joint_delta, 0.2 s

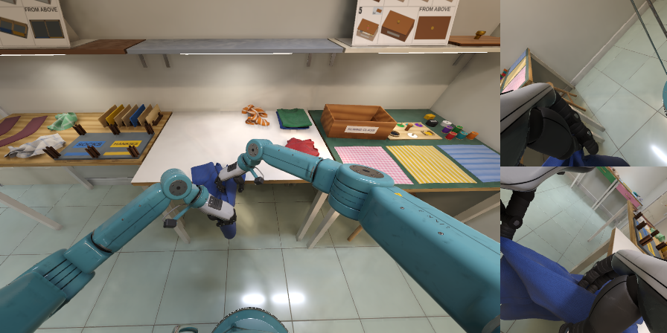R joints 75 1 -83 48 97 -52 -51, 550 66 808, 0 0 -100, 8 100 0, 52, tips 15 13 124, 21 80 126, 4 81 126. L joints 38 30 -45 105 69 -78 -46, 407 81 809, 1 0 -100, 7 100 1, 0, tips -3 -51 118, 18 -29 115, 4 -57 130. Torso joints 283. Base. Head -1 46. Camera 159 -1 1339, 70 -1 -72, -2 -100 0

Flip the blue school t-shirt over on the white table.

R497498499499497503500499t500500500i500500500m500500499 L498501499505503498501500t520480492i500500501m501521488 B500500500
